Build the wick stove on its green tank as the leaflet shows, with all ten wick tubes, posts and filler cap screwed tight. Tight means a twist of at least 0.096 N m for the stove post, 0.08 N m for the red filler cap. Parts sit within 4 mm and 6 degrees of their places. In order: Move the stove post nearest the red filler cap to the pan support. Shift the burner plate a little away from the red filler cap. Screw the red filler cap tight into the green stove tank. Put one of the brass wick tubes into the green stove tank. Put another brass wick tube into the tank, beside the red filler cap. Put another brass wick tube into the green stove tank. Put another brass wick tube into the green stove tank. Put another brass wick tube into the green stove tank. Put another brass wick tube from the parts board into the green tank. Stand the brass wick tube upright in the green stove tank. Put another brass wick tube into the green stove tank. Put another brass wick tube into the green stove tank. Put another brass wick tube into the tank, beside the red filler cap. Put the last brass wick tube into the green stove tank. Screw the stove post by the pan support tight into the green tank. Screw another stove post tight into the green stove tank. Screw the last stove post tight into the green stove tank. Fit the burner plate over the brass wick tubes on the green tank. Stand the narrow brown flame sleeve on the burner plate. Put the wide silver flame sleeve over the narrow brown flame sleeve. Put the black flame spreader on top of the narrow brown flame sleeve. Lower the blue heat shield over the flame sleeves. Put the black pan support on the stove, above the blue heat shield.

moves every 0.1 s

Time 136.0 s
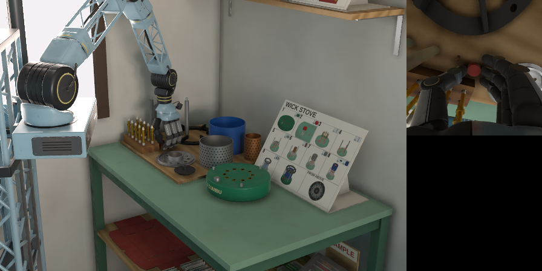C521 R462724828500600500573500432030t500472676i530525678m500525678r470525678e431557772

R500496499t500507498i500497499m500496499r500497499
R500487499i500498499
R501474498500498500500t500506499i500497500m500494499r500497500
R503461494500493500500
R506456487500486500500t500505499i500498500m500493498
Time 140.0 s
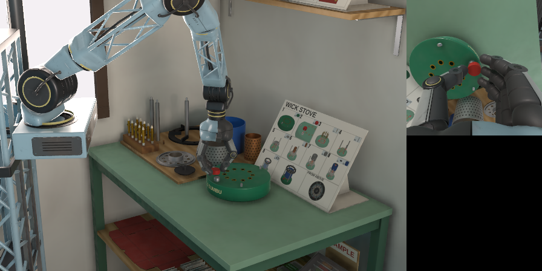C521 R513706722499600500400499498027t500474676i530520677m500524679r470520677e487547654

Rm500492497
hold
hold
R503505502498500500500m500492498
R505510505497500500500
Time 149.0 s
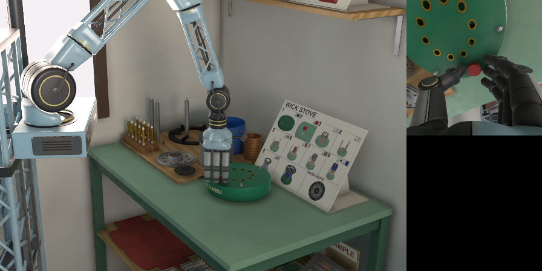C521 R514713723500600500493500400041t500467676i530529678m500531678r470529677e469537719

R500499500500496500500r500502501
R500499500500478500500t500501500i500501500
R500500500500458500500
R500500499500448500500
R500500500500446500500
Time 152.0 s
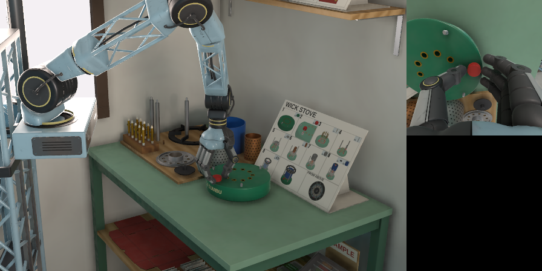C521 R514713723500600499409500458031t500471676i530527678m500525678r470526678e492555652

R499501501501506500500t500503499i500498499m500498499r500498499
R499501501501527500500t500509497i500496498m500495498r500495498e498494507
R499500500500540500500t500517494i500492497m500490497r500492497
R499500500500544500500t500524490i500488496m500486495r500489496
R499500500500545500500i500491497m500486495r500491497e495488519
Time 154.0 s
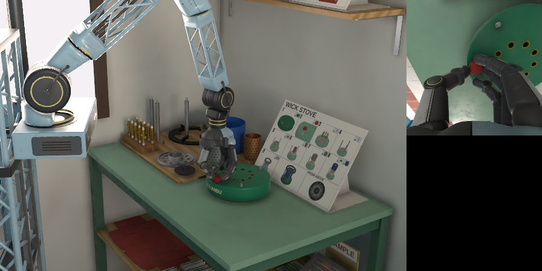C521 R514712722500600500593501538024t500480674i530508674m500527680r470507673e478536695

Ri500502500m500501500r500502500
R501502502500503499500t500499500m500501500
Rt500499500i500503500m500502499r500503500
Rt500494500i500508501m500505499r500508501
Rt500490501i500516503m500504499r500516503
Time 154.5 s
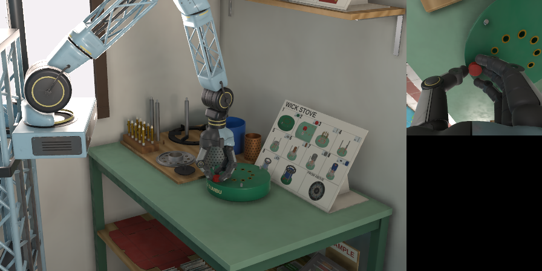C521 R514713723500600500597500525032t500475674i530512674m500530679r470511674e477537698

Rt500489502i500515504m500501500r500516504
R500500499t500494502i500512503m500498500r500512503
R500495499t500499501
R500487499t500502500m500498499r500503501
R500476499r500502501
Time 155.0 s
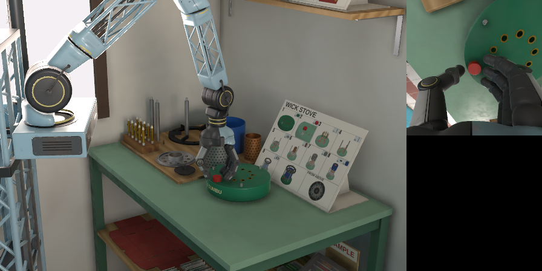C521 R514710723500600500597500525040t500467676i530528678m500530678r470528678e476535697

R500468500i500501501e483479482
R500468501e483481483
R500476500i500501500e486486489
R500486501e493492494
R500495500e498497497
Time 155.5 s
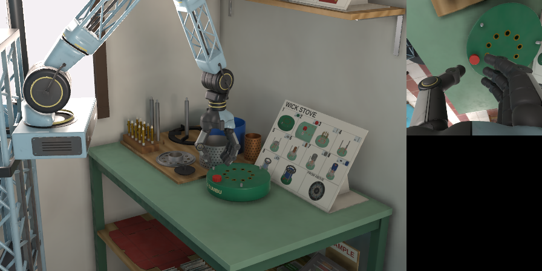C521 R514697723501600500597500525038t500468676i530529678m500530678r470529678e468526691

Re500500499
hold
hold
Rt500497502i500507502m500504502r500507502
Rt500481506i500527504m500519505r500525504
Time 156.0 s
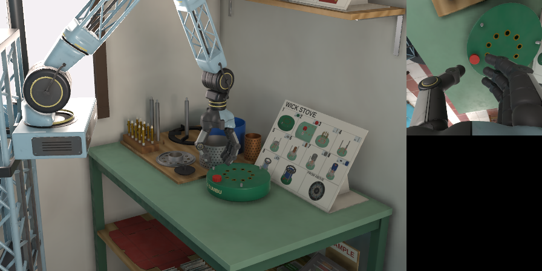C521 R514697723500600500597500525043t500466677i530534679m500532679r470533680e468526690

Rt500464506i500564497m500541505r500560498
Rt500450500i500577484m500546500r500574486
Rt500458496m500541495r500560480
Ri500527486
Rt500485495i500514490r500516489
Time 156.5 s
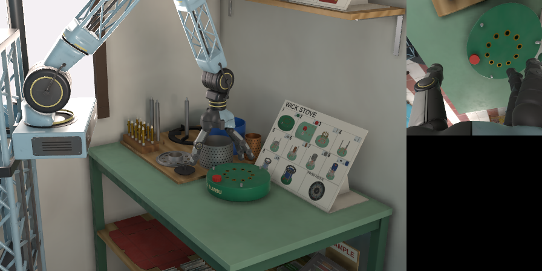C521 R514697723500600500597500525149t500414679i530614666m500587680r470613666e468526690

Rt500491497i500510491r500510492
Rt500496498i500508493r500508494
R498500503500498500500t500503499m500497499
R495499507501495500500t500508500m500493500
R490498512500491500500t500509499m500491499
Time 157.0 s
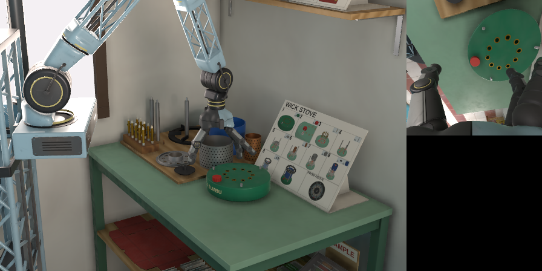C521 R512696725500600500595500530148t500413677i530625657m500584679r470625657e468526690

R486498517500486500500t500510499m500490499
R483498522500483500500t500509499m500490499
R482498523500482500500t500508500m500490500
R482497523500481500500t500506500m500490500
R482497524501481500500t500506500m500489500
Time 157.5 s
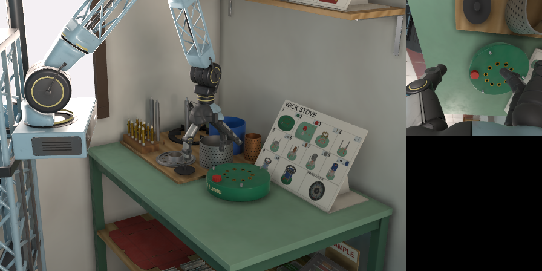C521 R503695737501600500580499560119t500426676i530625657m500568678r470625657e465525695

R482498524501481500500t500507499m500489500
R482498524501481500500t500508499m500489500
R482498523500482499500t500508500m500489501
R482498523500482500500t500508500m500489500
R482497524501481500500t500509500m500488500
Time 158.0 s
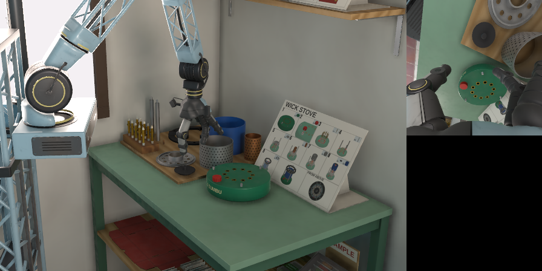C521 R493694750501600501554499584091t500436676i530625657m500551678r470625657e463524700

R483497523501481500500t500509500m500488500
R482498523501482500500t500509500m500489500
R482498524500482500500t500509500m500489500
R482498523500481500500t500509500m500489500
R482497524501481500500t500510500m500488500
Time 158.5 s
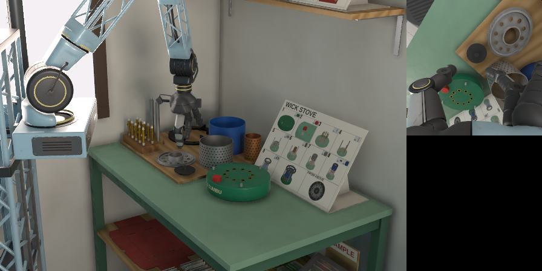C521 R483693762501600502521498598062t500449676i530625657m500534678r470625657e462525704

R482497524501482500500t500511500m500488500
R483497523501482500500t500512500m500488500
R482498523501481500500t500512500m500495500
R482498523500481500500t500512500m500495500
R482498524500481501500t500512500
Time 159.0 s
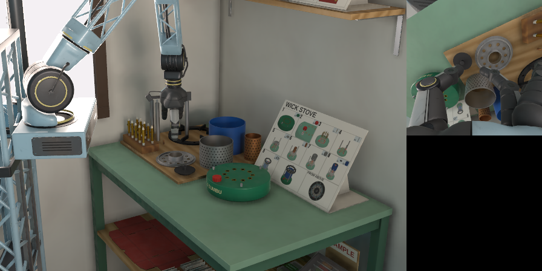C521 R473691775500600503485497599033t500465676i530625657m500522678r470625657e462526708

R482498524501482501500t500512500
R483497523501482500500t500505500
R482497523501481500500t500506498i500497503m500488496r500498501
R482498523500481500500t500502500i500500501m500499500r500500499
R482498523501482500500t500505500r500501499
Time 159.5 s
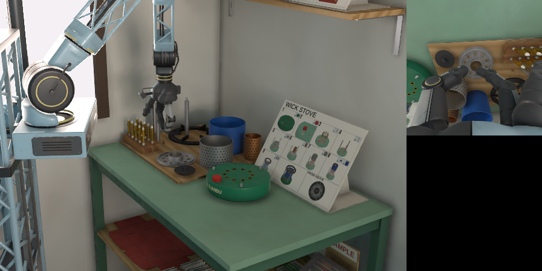C521 R464690788498600503452496587017t500475675i530624658m500515677r470623658e464530713

R482497524501481501500i500501499
R482497523500481501500t500505498i500499500m500493497r500498502e509512508
R483498524500482500500t500501500i500502498m500501500r500500501e508512510
R482498524501482500500m500503501e506511511
R481498524501481501500i500503497
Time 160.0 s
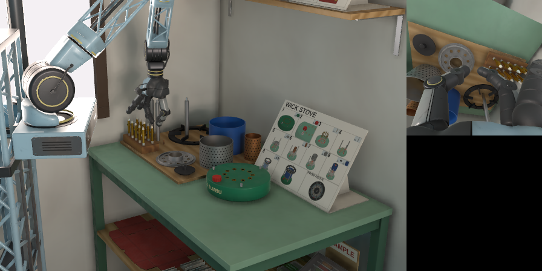C521 R454689800497600503427495568015t500478675i530622660m500517677r470625657e467535719

R483497523501481501500i500504496
R483498523501481500500m500501500
R482499524500481500500
R482503523500482500500
R484506522501483501500
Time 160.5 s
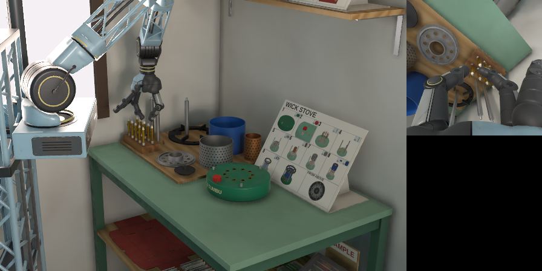C521 R444689814495600502406495534018t500478676i530621660m500520678r470624658e469543727

R487510516501487501500
R493515509500493500500
R497513504
hold
R500500499501500500500
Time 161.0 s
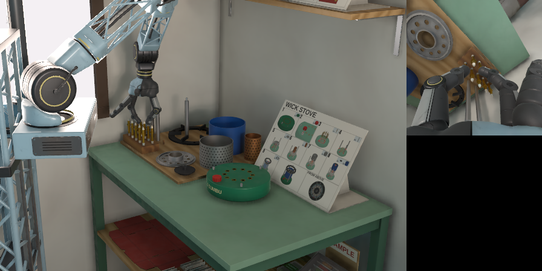C521 R441694817494600501403494525018t500478676i530621660m500520678r470624658e470549733

hold
hold
R499504500
R499510500
R499515500
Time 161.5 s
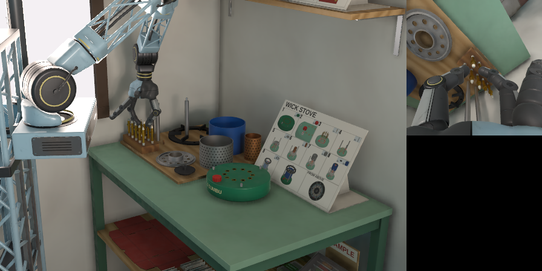C521 R441696817494600502403494525018t500478676i530621660m500520678r470624658e471550734

R499518500i500503497
R499518499t500503500m500496500
R500516500t500504500m500495500
R501511500t500504500m500495500
Rt500504500m500496500
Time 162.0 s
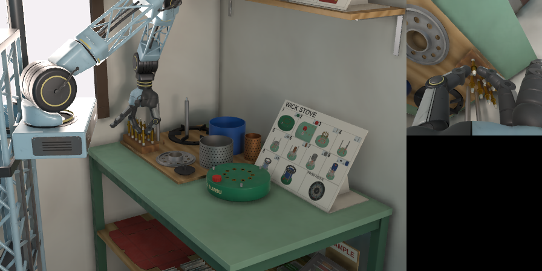C521 R441705817494600501403494525010t500481676i530620661m500515678r470624658e471555738

Rt500504500
Rt500502499i500504497m500495498r500499500
R499494500t500505498i500501499m500490496r500497503
R499485500t500507497i500496503m500486494r500493506e501493492
R501474498i500492506m500488495r500492506
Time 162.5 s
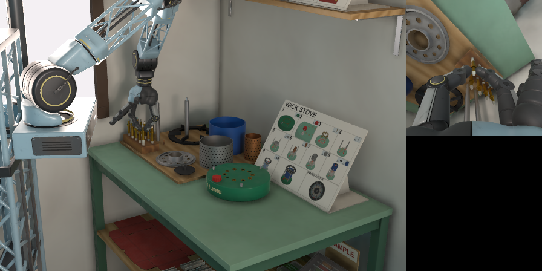C521 R440702817494600502403494525005t500483675i530620661m500512677r470620661e471553737

R504465496500501500500t500508497i500492506r500491507
R512466488500503500500i500492506r500493505
R523477475499506500500i500492505r500493505
R533488465499508500500i500492505r500496503
R538494462500509501500i500492505r500497502
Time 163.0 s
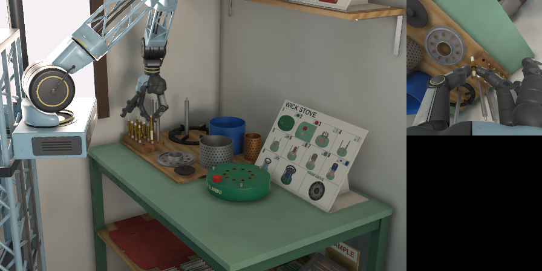C521 R450688808495600502406495532005t500484675i530607670m500512677r470609670e471542722

R538497461500510501500i500492505r500499500
R538498460500510500500i500493504e509492463
R538498460499510500500r500498501
R538498461499509500500r500494503
R538498461500509500500
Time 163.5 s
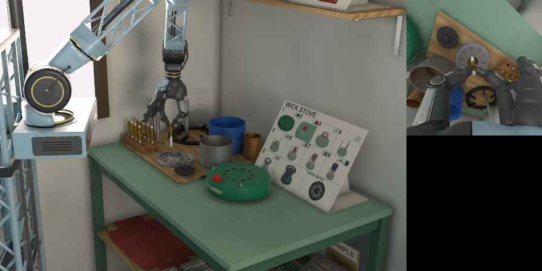C521 R473687785495600503414494550005t500484675i530599675m500512677r470603673e476537702

R538497461500510500500i500498501r500495503
R538497460499510500500r500495502
R538498460499510500500
R538498461499510500500
R538498461500509500500i500499500r500497501
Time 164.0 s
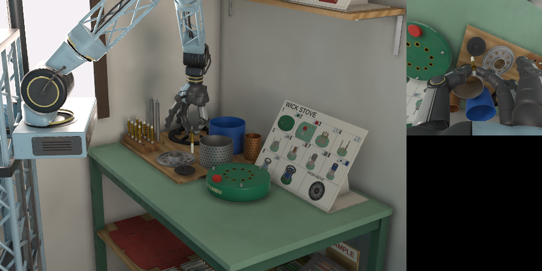C521 R494686764495600504425494566005t500484675i530597676m500512677r470597675e477534684

R538498461500509499500
R537497461500510499500e501500469
R537497461499510500500i500498500e502502470
R538499460499509500500
R534504465500508500500
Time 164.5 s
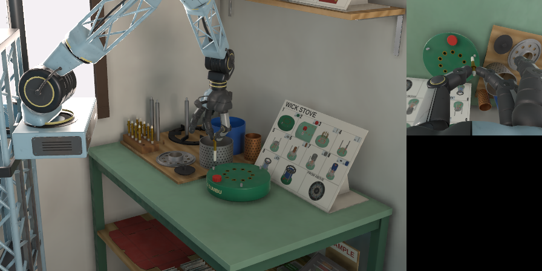C521 R514685743496600505437494578005t500484675i530594676m500512677r470595676e478535667

R528509471500507500500
R519515481500505499500
R509518492
R501513499
R499506500499500500500
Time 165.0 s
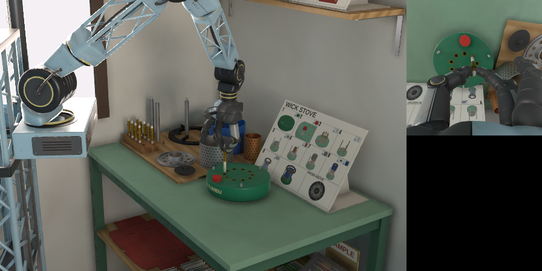C521 R521692736497600505442494581005t500484675i530594676m500512677r470595676e482539664

hold
hold
hold
R500502502
R500505503
R500508502
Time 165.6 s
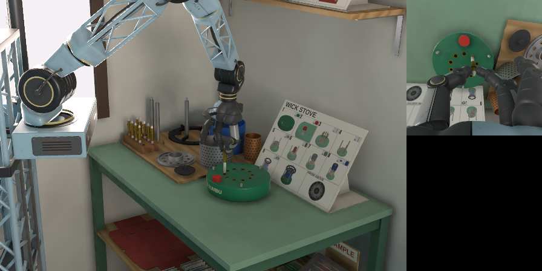C521 R521693737496600504442494581005t500484675i530594676m500512677r470595676e483540665

R500510500
R500513500
R500517501
R499518500
R499517499t500506498m500492497
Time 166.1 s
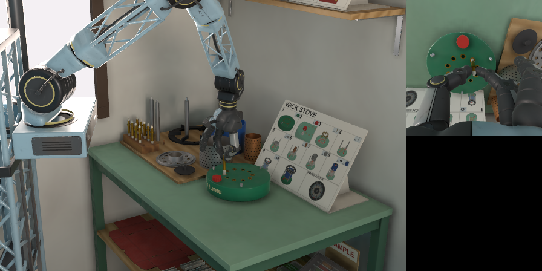C521 R521701737496600504442494581005t500484675i530594676m500512677r470595676e487544668

R500513500t500502499m500497499
R500510500t500499500m500501500
R500505500
Rt500499500
Rt500499500m500501500
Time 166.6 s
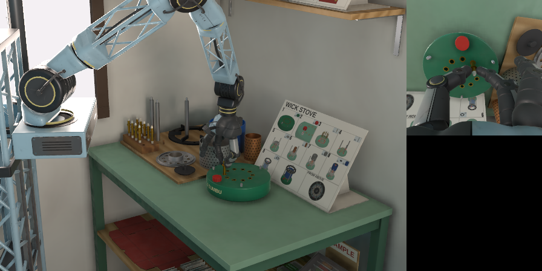C521 R521705737496600504442494581008t500482675i530594676m500514678r470595676e489547669

Rt500497500i500502499m500503500r500502499
Rt500496500m500504500
Ri500505498r500505498
Rt500499500i500517491m500503500r500515492
R500492500i500520489r500517490
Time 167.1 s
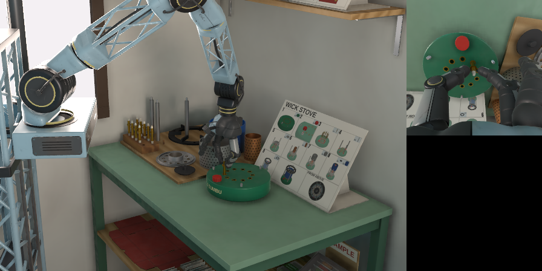C521 R521705737496600504442494581016t500479675i530606670m500518678r470605671e489547669

R500482500i500519488r500516490
R497469502500499500500i500513490r500514490e487484489
R494459506500498500500i500508493r500511492
R487458516500494500500i500505496r500507494
R477464528500489500500
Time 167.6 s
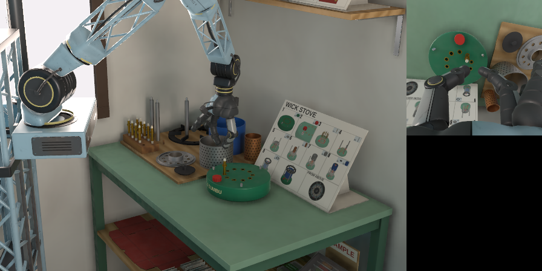C521 R518688740497600505439494579017t500479675i530623658m500519678r470623659e481537666

R470476537500486501500i500501499r500502498
R467485541500484501500
R466493543500483500500i500501499
R465497544500483500500i500504496
R464500543500483501500e506507526
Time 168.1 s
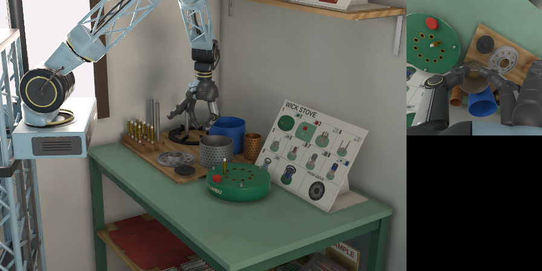C521 R500681762496600503418495557017t500479675i530622659m500519678r470624657e478534677

R465500543500484501500e506509527
R465500543500484500500e505509530
R464500543500483500500
R465500544501483500500
R465501543501483500500
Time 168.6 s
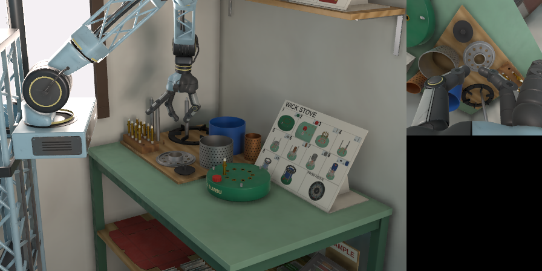C521 R479681787495600501404495526017t500479675i530622659m500519678r470624657e480539694

R465500543500484500500
R464500543500484500500
R465502543500483500500
R465503542501483500500
R467506540501485500500e500520535
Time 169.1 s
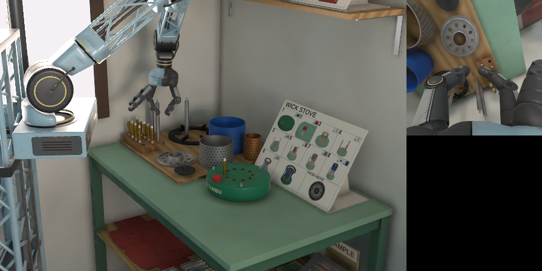C521 R459682810495600499400495495017t500479675i530622659m500519678r470624657e479546715

R470510536501486500500
R476517529500489500500
R482522522500492500500
R489522513501495500500
R496520505
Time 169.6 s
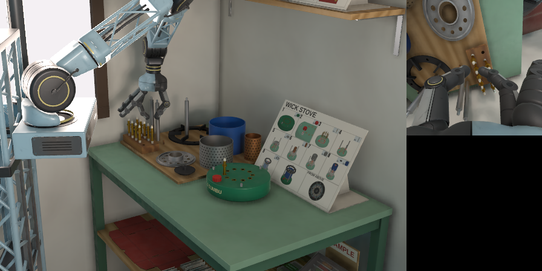C521 R449692823495600498402495479017t500479675i530622659m500519678r470624657e478557731

R499513500501499500500t500499500
hold
hold
hold
hold
hold
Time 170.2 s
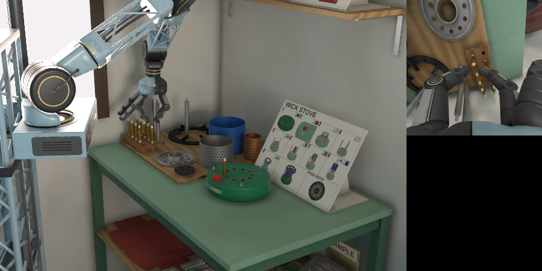C521 R449695823495600499403495478018t500478675i530622659m500519678r470624657e479559732

R500506500
R500513500
R500518500
R500519500t500501500i500503498m500499500
R500517499t500504500m500495500
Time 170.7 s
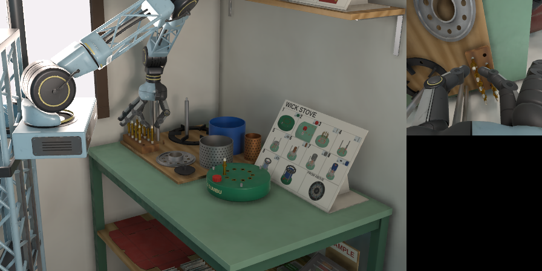C521 R449702823495600499403494478018t500478675i530623659m500519678r470624657e480563735

R500513500
R500508500t500504500m500495500
Rt500504500
Rt500501500
R500497499t500503499i500497502m500494498r500497502
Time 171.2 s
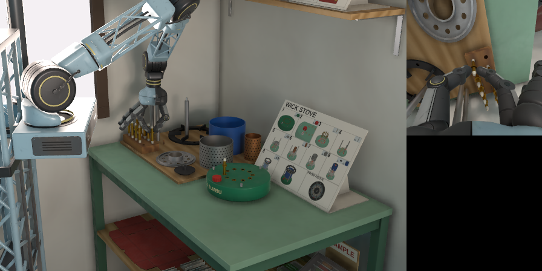C521 R449705823495600499403495478008t500483676i530625657m500514678r470624657e480565736

R500490500t500506497i500493506m500488495r500493506
R500481500t500507497i500492506m500487494r500492506e501492492
R500471498t500508497i500492506r500492506
R504464494500501500500i500492506m500488495r500492506
R512466484500504500500i500492505r500492505
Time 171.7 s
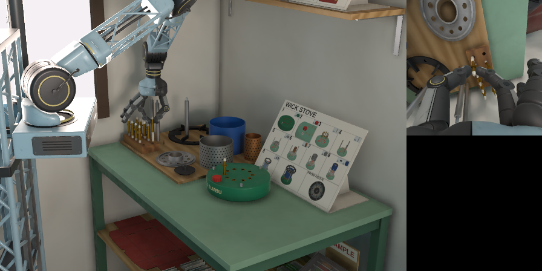C521 R450694822495600499402495479005t500483675i530614665m500512677r470614665e479558731

R521474472499506501500i500492505r500492505
R529481463499508501500i500492505r500492505
R531485460500509500500i500492504r500492505
R531486459500509500500i500492504r500492504e505483457
R531487459499508501500i500493504r500492504
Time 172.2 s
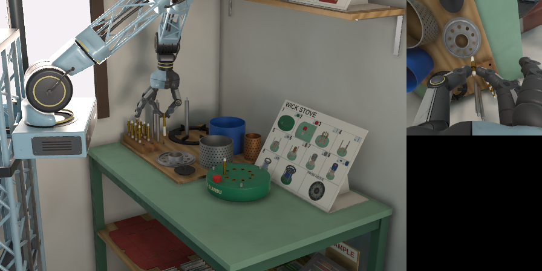C521 R463683805495600500400495491005t500483675i530603672m500512677r470603672e481546710

R532487459499508501500r500493504
R532487459499509500500i500496503
R532487459499509500500
R532487458500509500500
R532487459500509500500
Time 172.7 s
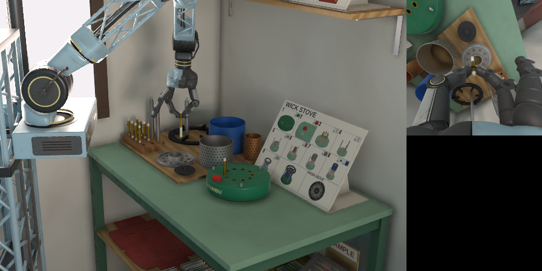C521 R482676781494600501401494509005t500483675i530596676m500512677r470595677e480537687

R531487459499509500500e495491462
R532488459499508500500
R532488459499509500500
R531487459500509500500
R532487459500509500500
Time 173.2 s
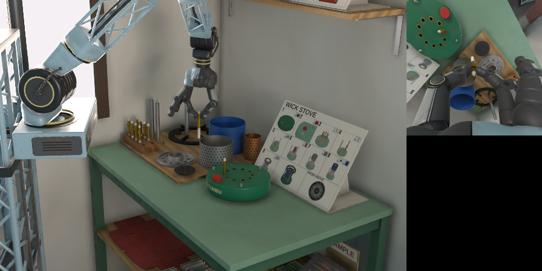C521 R499669759495600502404494526005t500483675i530596676m500512677r470595677e476532667

R532489458499509500500
R532492459499509500500
R530501461500508500500
R529510462500508500500
R524518469499506500500e508511485
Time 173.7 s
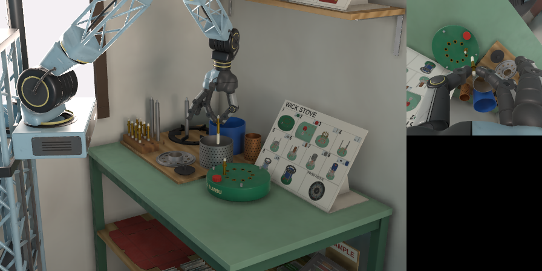C521 R517667737494600503409494541005t500483675i530596676m500512677r470595677e473532653

R517523479499504500500e511514491
R511529486500503499500e513514497
R508532490500503499500e514515500
R504533494
R502533497
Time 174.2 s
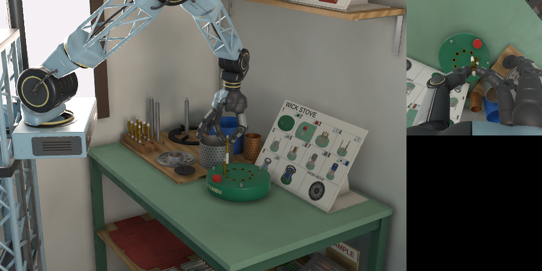C521 R523683730494600503412494546005t500483675i530596676m500512677r470595677e481540651

R501527499
R500520499
R500510500
hold
hold
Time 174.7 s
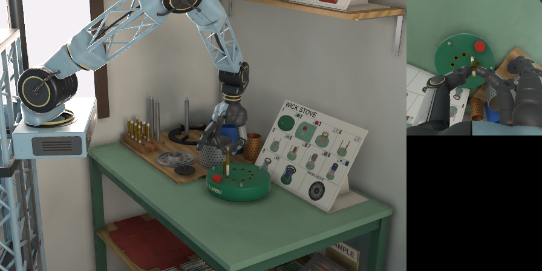C521 R523692729495600503412494546005t500483675i530596676m500512677r470595677e485545653

hold
hold
R499503501
R499507501
R499509501
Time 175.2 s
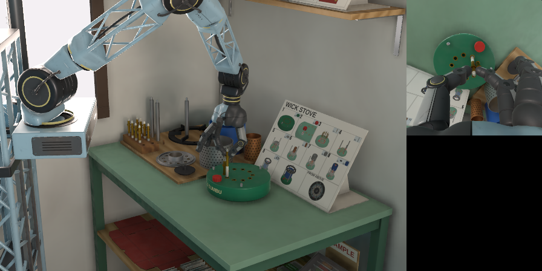C521 R523694730495600503412494546005t500483675i530596676m500512677r470595677e486545653

R500509500
R500513499
R500517500
R500518500
R500517500t500506498i500499500m500492497
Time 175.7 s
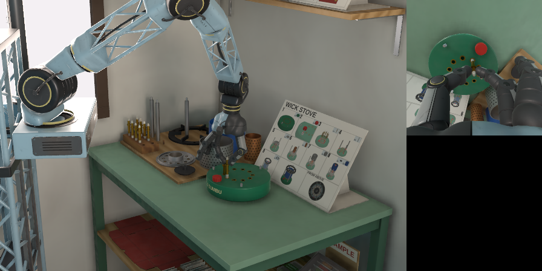C521 R523702729495600503412494546005t500483675i530596676m500512677r470595677e489550655

R499513499t500502499m500497499
R499509500t500499500i500501500m500501500
R500505500i500501500
Rt500499500
R500500500t500499500m500501500
